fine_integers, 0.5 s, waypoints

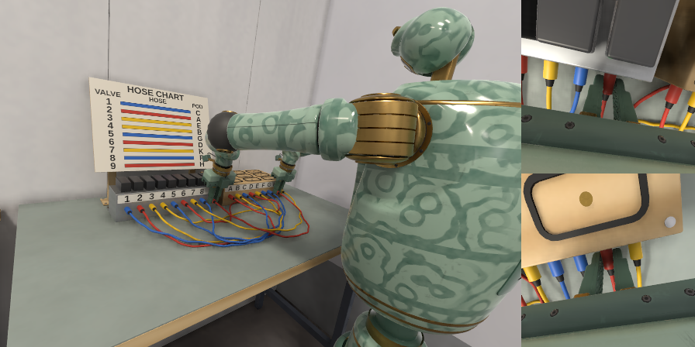R 634 -183 46, 26 -1 -97, -1 -100 1, 15. L 633 161 46, 26 0 -97, 0 -100 0, 15. Base. Camera -128 654 378, 71 -67 -23, -65 -74 15
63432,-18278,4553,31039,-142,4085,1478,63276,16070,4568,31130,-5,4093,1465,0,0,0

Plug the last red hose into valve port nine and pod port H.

64388,-18284,4523,31024,30,4261,25,64293,16068,4484,31107,5,4245,0,45,-4,1
